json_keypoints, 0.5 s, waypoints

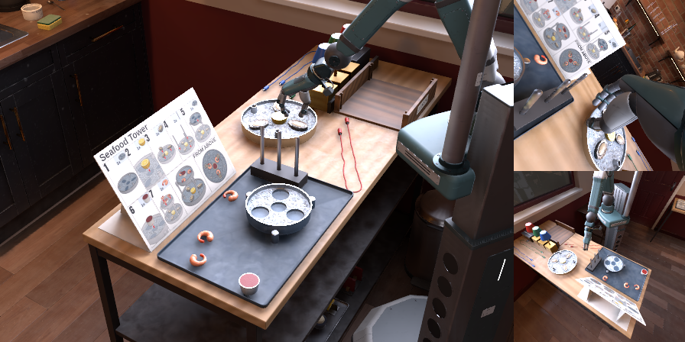R 424 356 1050, 11 -5 -99, 62 78 3, 27, tips 15 26 125, 24 68 126, 6 68 125. Base. Camera -990 1106 2016, 73 -33 -60, -41 -91 -1
{"arm": {"points": [411.3, 362.1, 1169.5, 409.5, 338.0, 1049.6, 438.6, 374.7, 1051.0], "thumb": [15.0, 26.1, 124.6], "index": [23.6, 67.9, 125.7], "middle": [6.1, 67.9, 125.4]}, "base": [0.0, 0.0, 0.000]}

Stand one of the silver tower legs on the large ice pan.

{"arm": {"points": [332.6, 387.0, 1168.5, 318.8, 368.3, 1048.5, 347.0, 405.5, 1048.5], "thumb": [15.0, 25.8, 124.7], "index": [23.6, 68.0, 125.7], "middle": [6.2, 67.5, 125.4]}, "base": [-0.3, 0.0, 0.000]}
